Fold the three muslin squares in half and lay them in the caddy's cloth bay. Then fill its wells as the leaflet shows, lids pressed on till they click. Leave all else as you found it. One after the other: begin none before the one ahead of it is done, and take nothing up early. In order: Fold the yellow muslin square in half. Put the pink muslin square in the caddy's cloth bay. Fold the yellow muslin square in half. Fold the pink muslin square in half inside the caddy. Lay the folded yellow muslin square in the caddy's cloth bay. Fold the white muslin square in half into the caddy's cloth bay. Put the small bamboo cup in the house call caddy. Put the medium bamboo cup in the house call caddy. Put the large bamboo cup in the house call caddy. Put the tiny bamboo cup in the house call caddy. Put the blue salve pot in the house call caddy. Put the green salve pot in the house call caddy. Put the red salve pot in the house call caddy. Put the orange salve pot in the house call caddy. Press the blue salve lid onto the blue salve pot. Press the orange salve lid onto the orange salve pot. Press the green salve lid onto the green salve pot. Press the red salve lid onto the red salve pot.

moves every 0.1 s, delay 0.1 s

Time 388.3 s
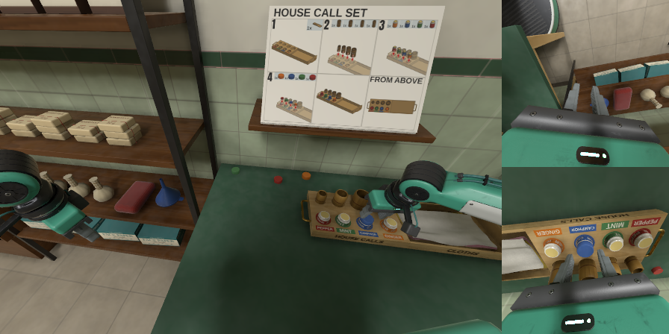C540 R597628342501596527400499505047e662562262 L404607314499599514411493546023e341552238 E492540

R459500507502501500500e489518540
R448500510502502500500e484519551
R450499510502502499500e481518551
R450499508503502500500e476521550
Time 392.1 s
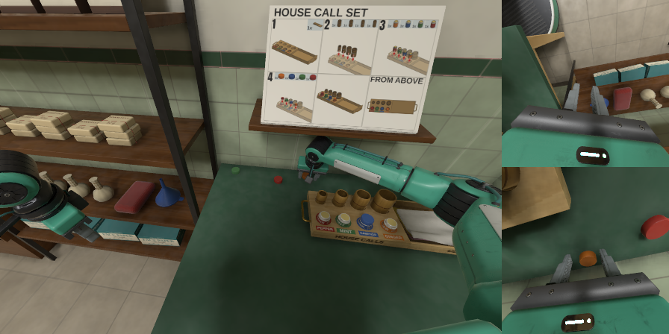C540 R563645405507594534402500521055e624585318 L404607314499599514411493546023e341552238 E492540

R501504512
R501504511
R501502507
hold
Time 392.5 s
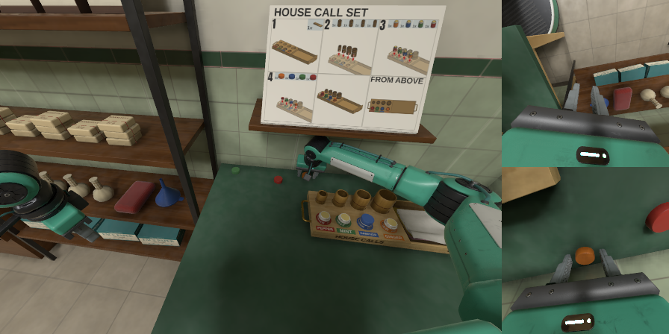C540 R564647410507594534402500522055e621586320 L404607313499599514411493546023e341552238 E492540

hold
hold
R501499499500500500460
R501499499500500500460
R500499499500500500460
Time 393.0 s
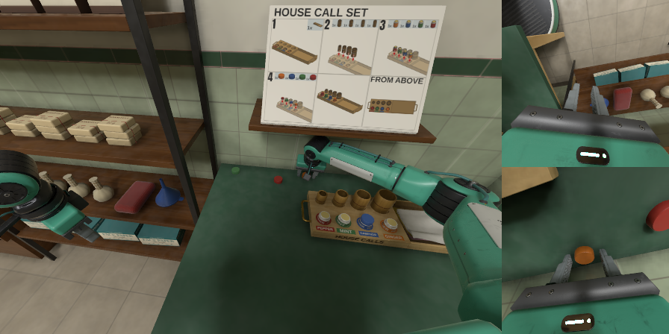C540 R564647410507594534402500521047e620587321 L404607313499599514411493546023e341552238 E492540

R500499499500500500490
R500499499500500500490
R500499499500500500490
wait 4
R501499499
hold
hold
hold
R499496495
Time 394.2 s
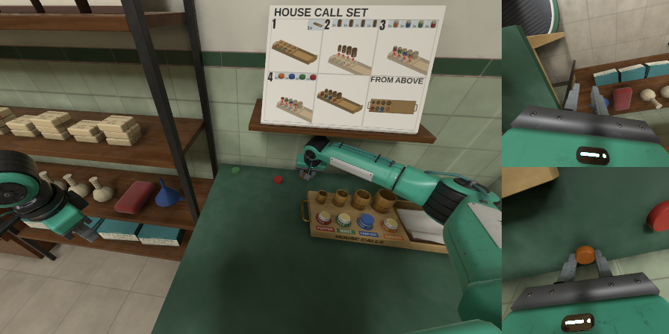C540 R564647410507594534402500521036e620587321 L404607313499599514411493546023e341552238 E492540

R496493489
R487491481
R478492475e501498500
R474493472500499500500e499499501
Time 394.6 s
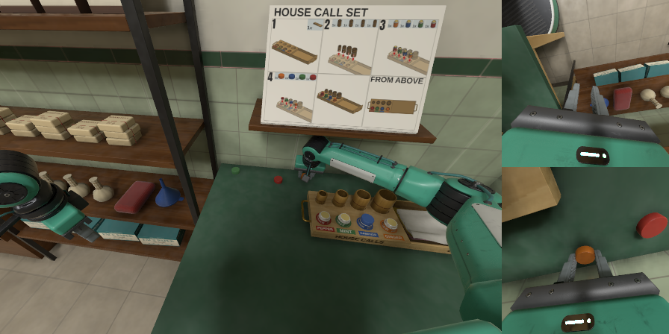C540 R560645405507594534402500521036e621586320 L404607313499599514411493546023e341552238 E492540

R474494472e498500501
R474494472500499501500e497500502
R474494471
R481493470500499500500
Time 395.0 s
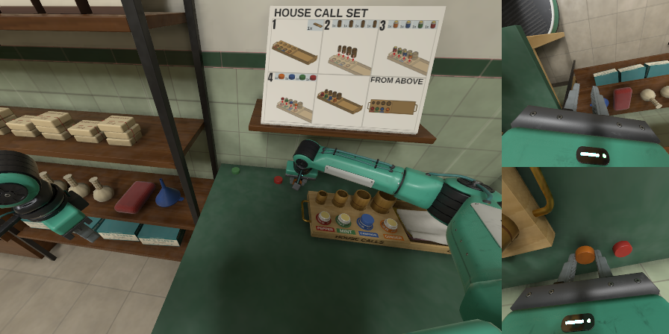C540 R549643393507594534402500520036e621586320 L404607314499599514411493546023e341552238 E492540

R488492469499498500500
R492492469
R493492469500498500500
R492492468
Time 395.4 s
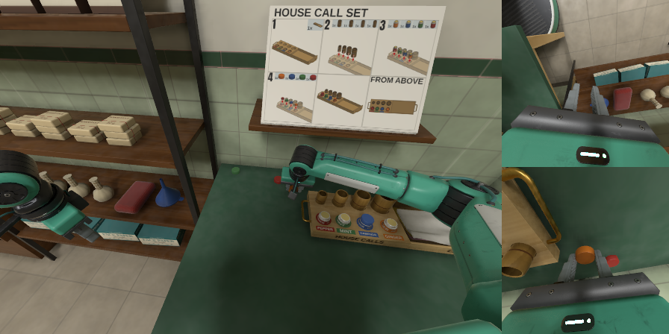C540 R543640381506594534402500518036e623586319 L404607314499599514411493546023e341552238 E492540

R494491468500498500500
R502489469
R511487469499498500500e518491488
R516486469499497500500e521488485
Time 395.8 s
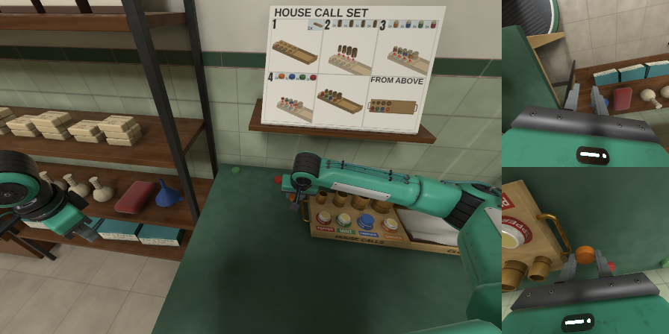C540 R543636368505594535401500516036e626586316 L404607314499599514411493546023e341552238 E492540

R517485470
R516485469500498500500
R518486471500498500500
R528491479500498500500
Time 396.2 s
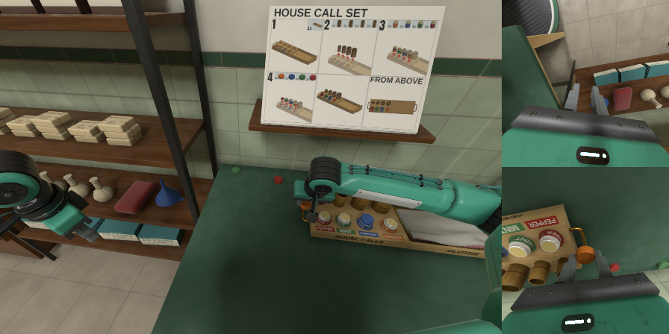C540 R549630355504594535401500512036e635581309 L404607314499599514411493546023e341552238 E492540

R538496487500498500500
R543499492
R545499492500498500500
R545499492
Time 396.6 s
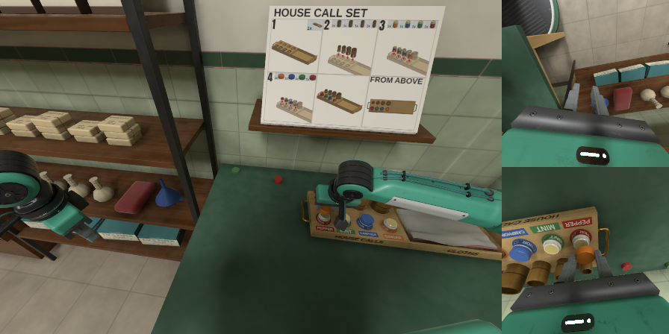C540 R565628350503594535400500510036e647576295 L404607314499599514411493546023e341552238 E492540

R544498492500499500500
R543498492500499500500
R544499492500498500500
R544499492
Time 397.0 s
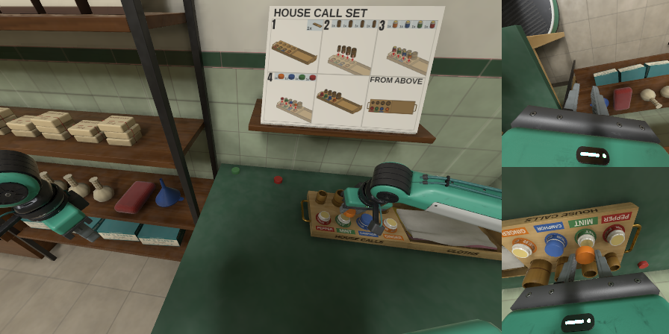C540 R584628347502594535400499507036e657569277 L404607314499599514411493546023e341552238 E492540

R544498492500499499500
R544498492500498499500
R543499492
R542501493
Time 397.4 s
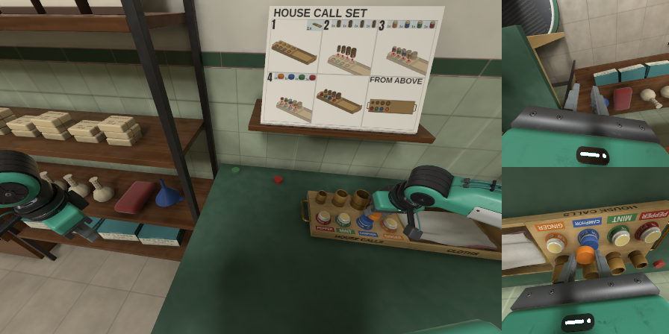C540 R602628344502594535400500505036e662560259 L404607314499599514411493546023e341552238 E492540

R538504495e502490475
R525507496e501496485
R511509498
R503506499
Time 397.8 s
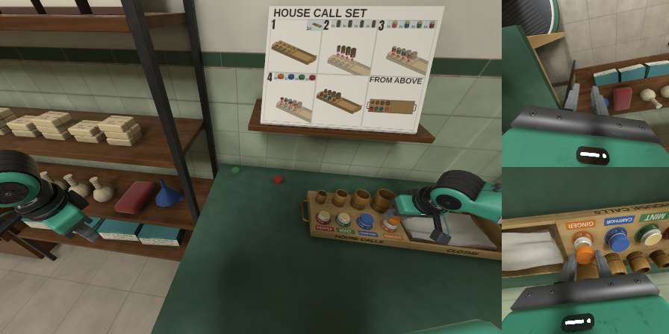C540 R615630343501594535400500504036e663555248 L404607314499599514411493546023e341552238 E492540

hold
hold
hold
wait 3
R499501498
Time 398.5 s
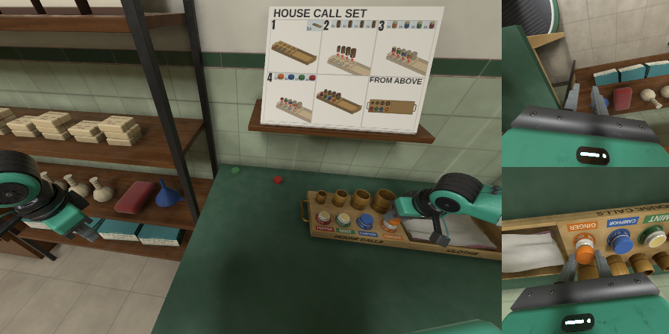C540 R616632343502594535400500505036e663555248 L404607314499599514411493546023e341552238 E492540

R499503497
R499504498
R500503499
R500503499
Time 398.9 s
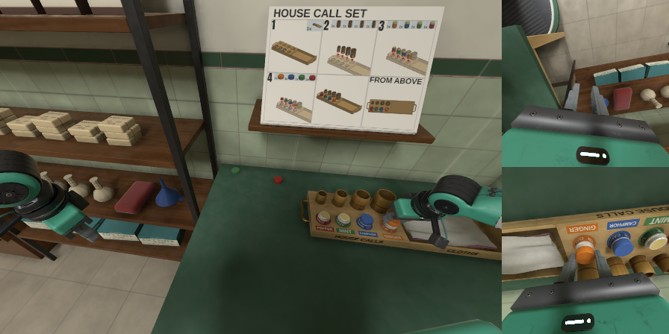C540 R615633342502594535400500505036e663555248 L404607314499599514411493546023e341552238 E492540

R500504499
R500505500
R500504500
hold
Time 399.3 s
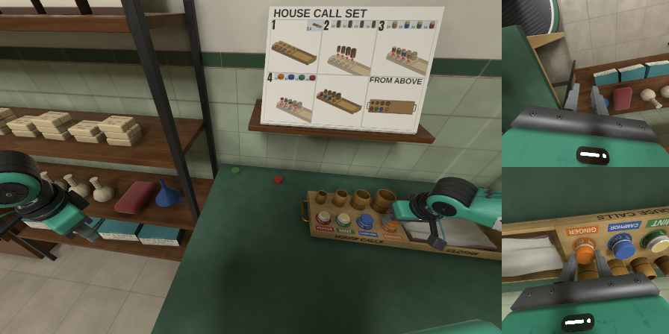C540 R615635342501594534400500505036e663555249 L404607314499599514411493546023e341552238 E492540

hold
R500502499
R500504499
R500506499
R500508499
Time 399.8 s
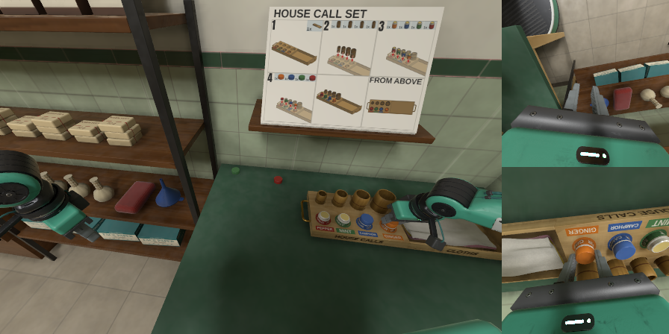C540 R616635343502594535400500505036e663555249 L404607314499599514411493546023e341552239 E492540

R500510499
R500512499
R501514498
R501515499
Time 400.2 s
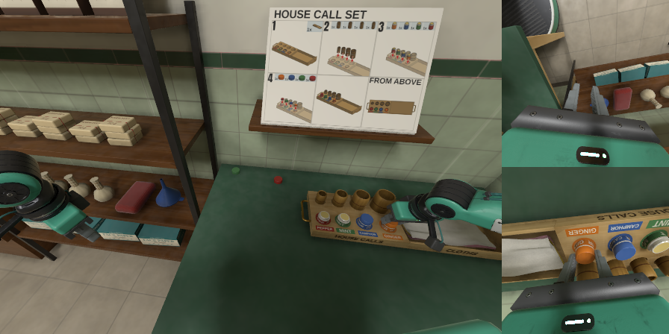C540 R616635343502593536400500505036e664555250 L404608314499599514411493546023e341552239 E492540

hold
hold
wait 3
R500511499
R500508499
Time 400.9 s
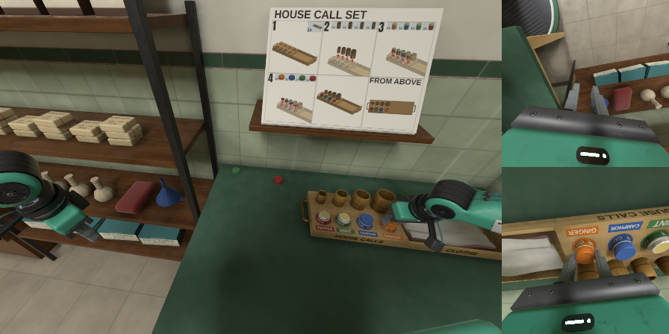C540 R616635343502593537400501505036e664555250 L404608315499599514411493546023e342552240 E492540

R500504499
R500500498
R500497498
R500494498
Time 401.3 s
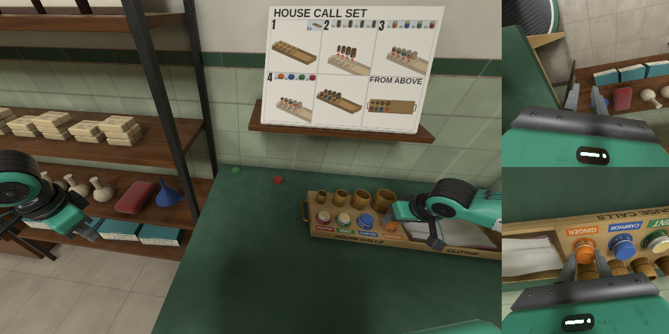C540 R615635342502594535400500505036e663555249 L404607314499599514411493546023e341552239 E492540

R500494499
R500496499
hold
hold
hold
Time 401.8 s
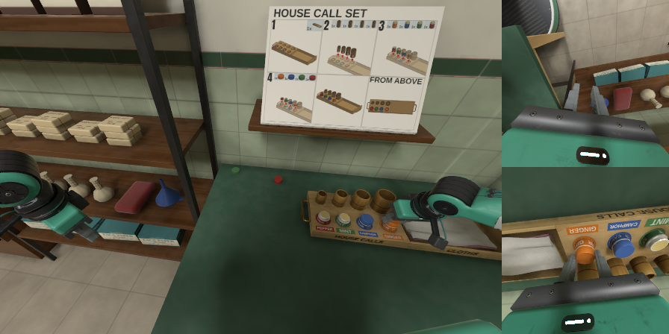C540 R616634342502594535400500505036e663555248 L404607314499599514411493546023e341552238 E492540

R499500499
R499502499
R500503499
R500502499
R500501499
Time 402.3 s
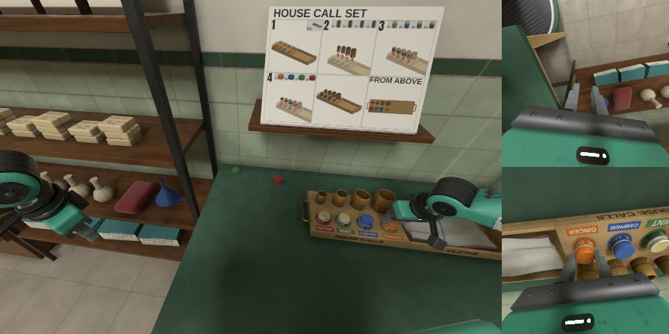C540 R615635342501594535400500505036e663555249 L404607314499599514411493546023e341552238 E492540

hold
R500499499
hold
R500499499500500500511
hold
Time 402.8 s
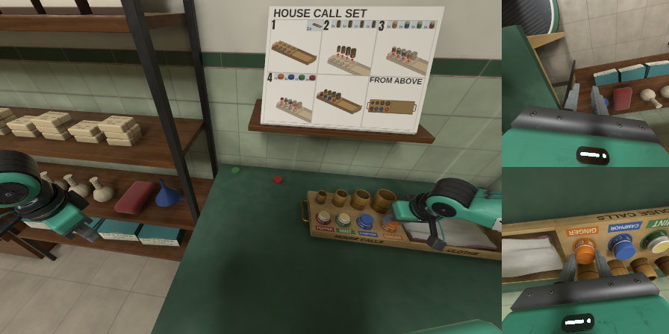C540 R615635342501594535400500505036e663555249 L404607314499599514411493546023e341552238 E492540

hold
hold
R500498499
R500494497
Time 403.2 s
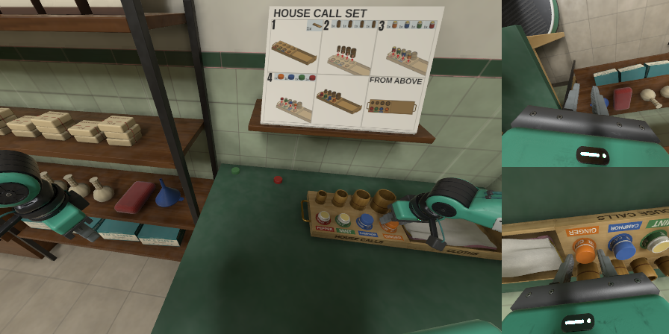C540 R615635342501594535400500505047e663555249 L404607314499599514411493546023e341552238 E492540

R500488495
R499482493
R499481493
R500486495
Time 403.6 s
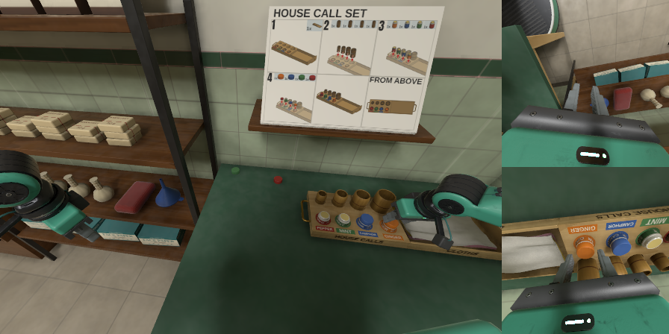C540 R615630340501594535400500505047e663554246 L404607314499599514411493546023e341552238 E492540

hold
hold
hold
hold
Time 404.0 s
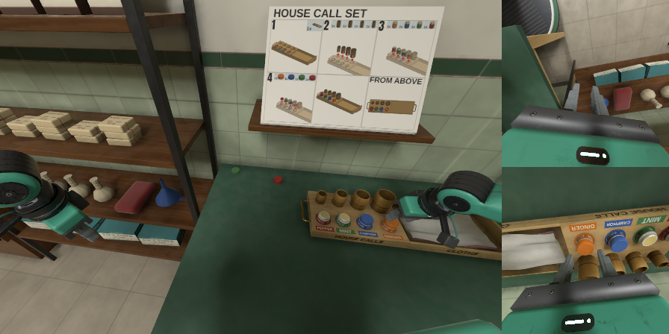C540 R615627340501594535400500505047e663553244 L404607314499599514411493546023e341552238 E492540

R478500502500499500500
R457500506
R446500510501499500500
R448500510
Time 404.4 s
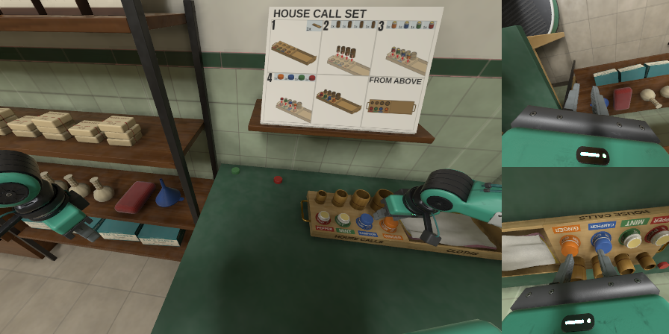C540 R604628342501594535400500504047e663556251 L404607314499599514411493546023e341552239 E492540

R447500509
R447499508500499501500
R447500508
R449500509501499500500e479520553
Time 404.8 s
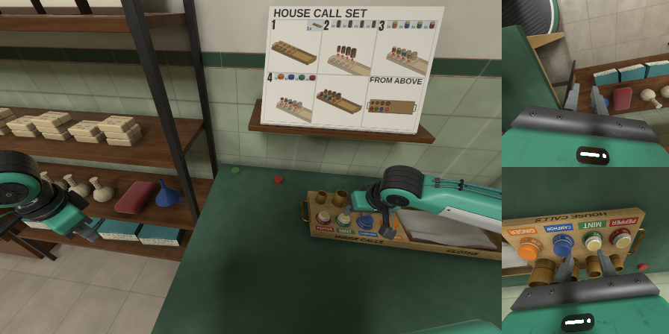C540 R582628346500594535400499503047e659566271 L404607314499599514411493546023e341552238 E492540

R448500509e475518554
R449499509501499500500e470520552
R448500508e465521551
R449501510500499500500
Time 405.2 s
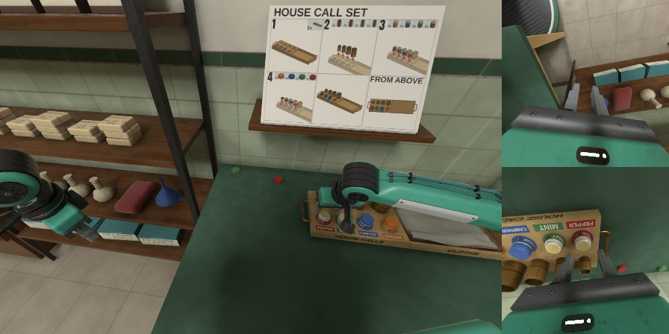C540 R560628349500593536400500502047e649575293 L404607314499599514411493546023e341552238 E492540

R452503515501498500500
R454507521501498500503
R456508525
R456508525500499501500
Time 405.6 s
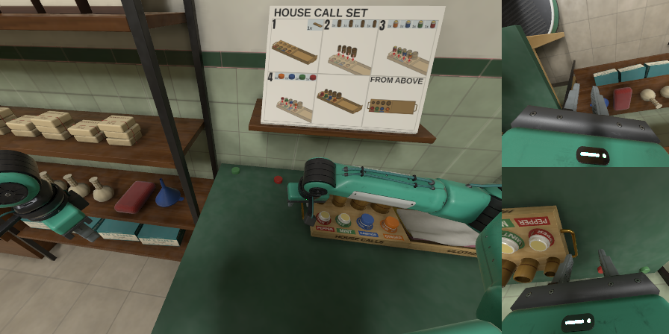C540 R540630357500593537400500500050e633583312 L404607314499599514411493546023e341552238 E492540

R457508525501498501500e459508529
R457508525
R456508525501498500500
R456508525501498500504
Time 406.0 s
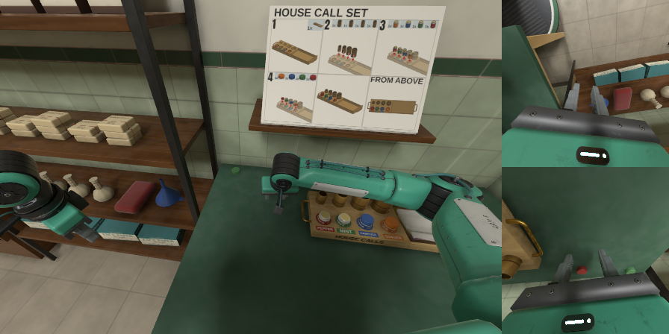C540 R521634368499593537400500498050e615587324 L404607314499599514411493546023e341552238 E492540

R457508526
R459508526501499501500e457503517
R466507527
R475506528500499500500
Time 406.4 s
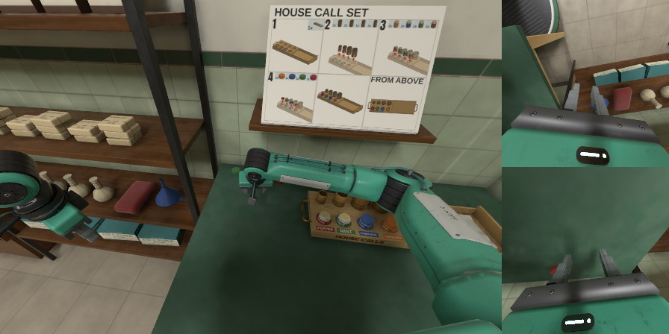C540 R503638379498593537400500496054e596589332 L404607313499599514411493546023e341552238 E492540

R481506529
R482505529499500501500
R481505529499500501500
R481505530
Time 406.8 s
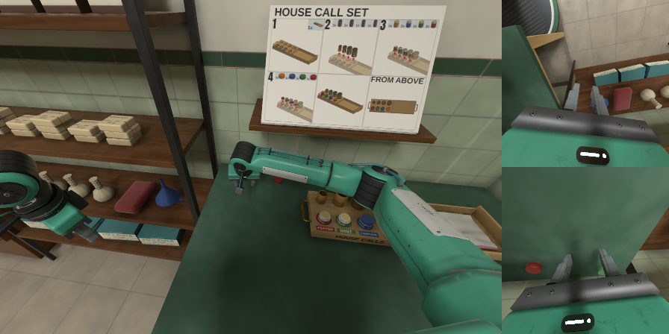C540 R494641391498593536400500496054e583590336 L404607313499599514411493546023e341552238 E492540

R481506530500500500500
R483505529499500500500e466496504
R487505530e469494503
R493503529
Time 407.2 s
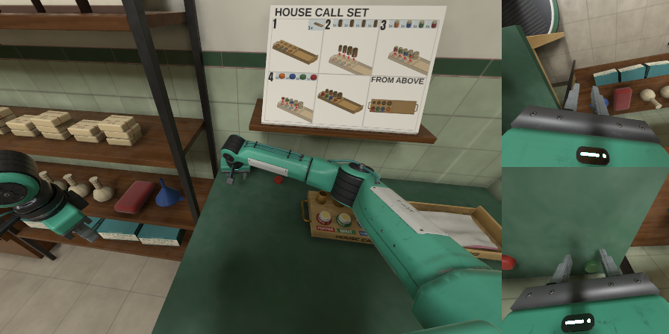C540 R486643404499594534400500495054e570589338 L404607313499599514411493546023e342552238 E492540

R498502518
R501499506
hold
hold
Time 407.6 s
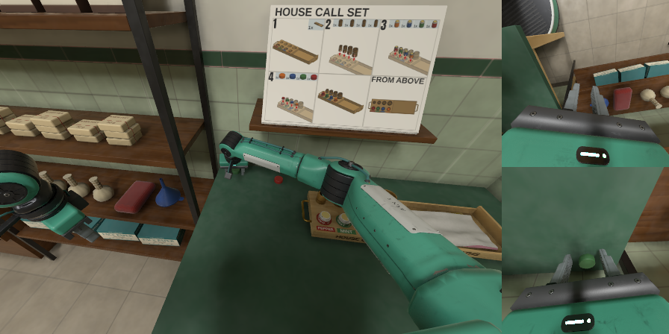C540 R484644410498594534400500495054e563588338 L404607313499599514411493546023e342552238 E492540

hold
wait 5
R502499500
hold
R502499499
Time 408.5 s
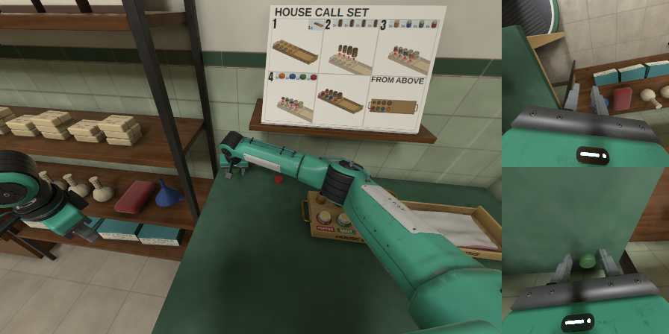C540 R485644410498594534400500495054e563588338 L404607313499599514411493546023e342552238 E492540

hold
hold
R501500503
R500502508
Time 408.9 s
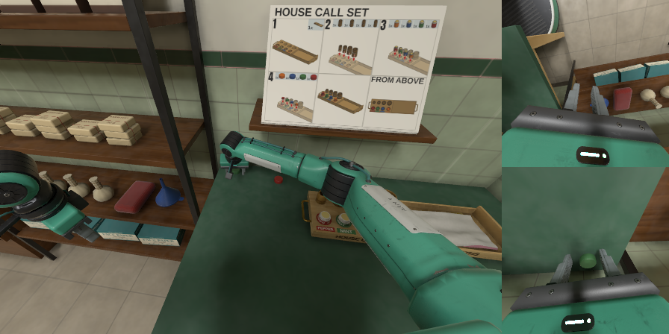C540 R485644410498594534400500495054e563588338 L404607313499599514411493546023e341552238 E492540

R500502510
R500502509
R500502509
R500503509
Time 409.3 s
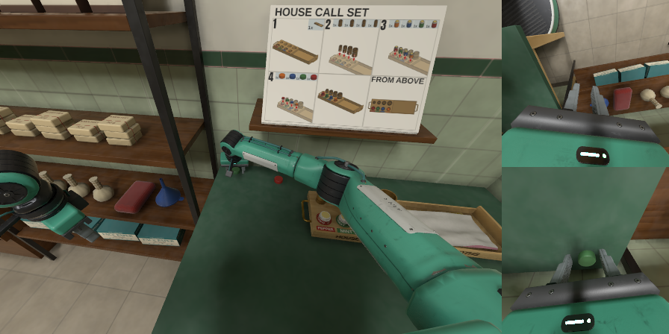C540 R484646414498594534400500495054e560588338 L404607313499599514411493546023e342552238 E492540

R501503509
R500502508
R500501505
hold
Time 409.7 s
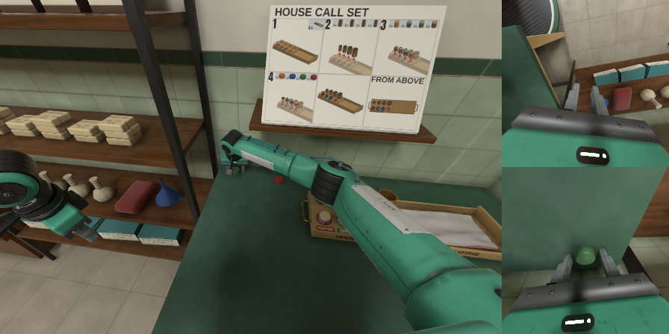C540 R484647418498594534400500495054e556588338 L404607313499599514411493546023e342552238 E492540

hold
hold
R502499499501500500460
R502499499501500500460
R501499499500500500460
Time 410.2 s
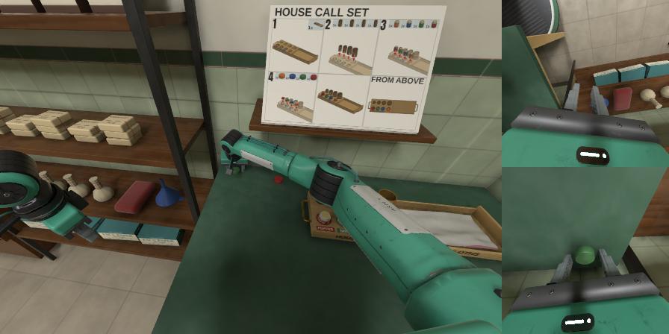C540 R484647419498594535400500495044e556588338 L404607313499599514411493546023e342552238 E492540

R501499499500500500490
R501499499500500500490
R501499499500500500490
hold
hold
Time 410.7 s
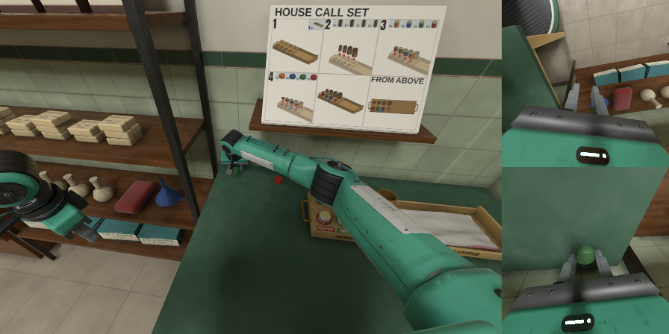C540 R484647419498594535400500495037e555588338 L404607313499599514411493546023e342552238 E492540

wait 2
R502497496
R503496494
R503495493
R505495491
R510494479
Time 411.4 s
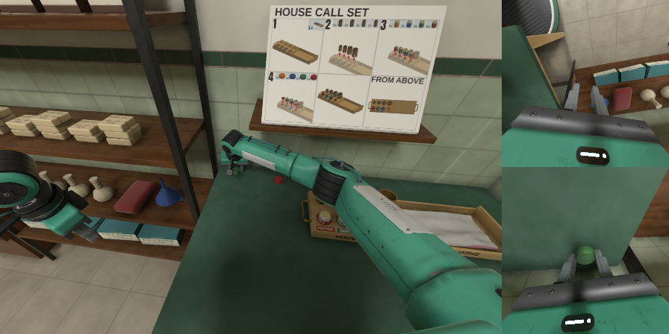C540 R485647417499594535400500495037e558588338 L404607313499599514411493546023e342552238 E492540

R517494467e536503499
R521493461e541501498
R521494460
R520494460
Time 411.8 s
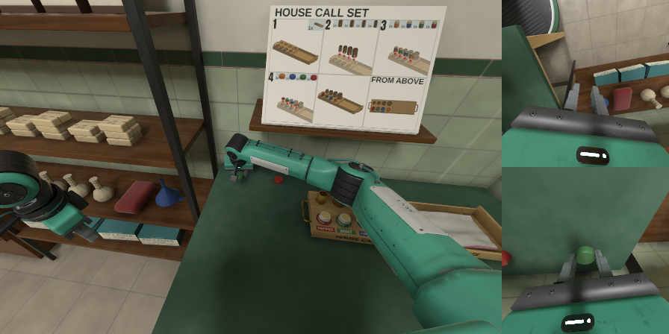C540 R490644406498593536400500495037e572589338 L404607313499599514411493546023e341552238 E492540

R521494461
R526491462499501500500
R532488463e540498490
R535487465e540495489
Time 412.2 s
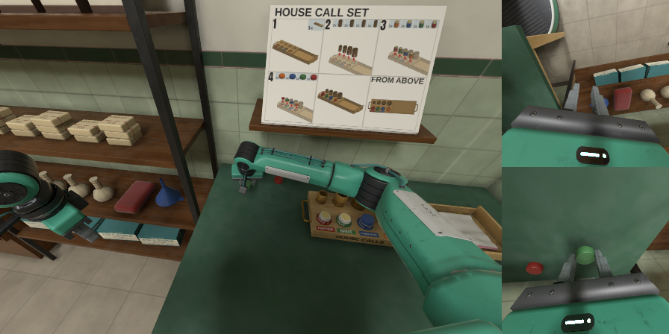C540 R500642390499594535400500496037e587590335 L404607313499599514411493546023e342552238 E492540

R536487465499501500500e540495487
R536487464499502500500e539496485
R535487464e537495484
R535487464e536494483
